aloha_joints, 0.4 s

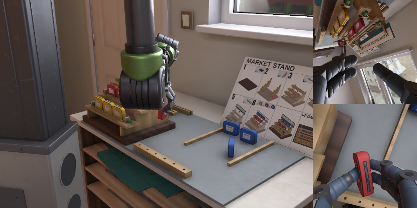R joints -4 -4 106 26 -84 101, 490 -180 998, 18 -22 -96, -20 -96 19, 9, tips 0 -13 144, 12 13 146, -12 13 146. L joints 33 26 68 88 -81 150, 627 305 1174, 11 -92 -38, 91 -6 41, 25, tips 0 22 146, 12 -20 147, -12 -20 147. Torso joints 825. Base. Camera -649 -429 1419, 92 22 -33, 23 -97 -3
[0.570, 0.453, 1.184, 1.531, -1.411, 2.623, 0.20, 0.000, 0.022, 0.146, 0.012, -0.020, 0.147, -0.012, -0.020, 0.147, -0.062, -0.068, 1.853, 0.447, -1.466, 1.764, 0.07, 0.000, -0.013, 0.144, 0.012, 0.013, 0.146, -0.012, 0.013, 0.146, 0.825, 0.000, 0.000, 0.000]

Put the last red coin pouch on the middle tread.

[0.569, 0.456, 1.179, 1.531, -1.409, 2.621, 0.20, 0.000, 0.022, 0.146, 0.012, -0.020, 0.147, -0.012, -0.020, 0.147, -0.180, 0.100, 1.817, 0.621, -1.823, 1.164, 0.04, 0.000, -0.011, 0.144, 0.012, 0.011, 0.146, -0.012, 0.013, 0.146, 0.825, 0.000, 0.000, 0.000]
